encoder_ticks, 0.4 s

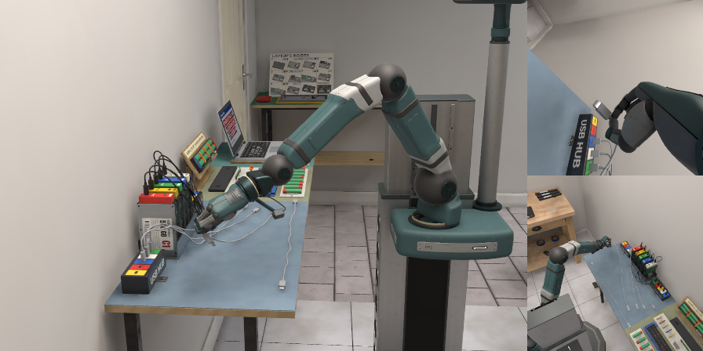R joints 61 24 103 -13 -44, 374 -598 138, -10 -69 -72, 87 -42 28, 0, tips 17 37 107, 19 51 108, 6 45 63. Torso joints 494. Base. Camera 1710 -327 681, -95 -8 -29, -8 100 -2
2745,2322,3224,1896,1544,0,17,37,107,19,51,108,6,45,63,494,0,0,2048

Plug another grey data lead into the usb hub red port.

2755,2387,3180,1795,1357,0,19,45,103,21,44,103,6,45,63,494,0,0,2048
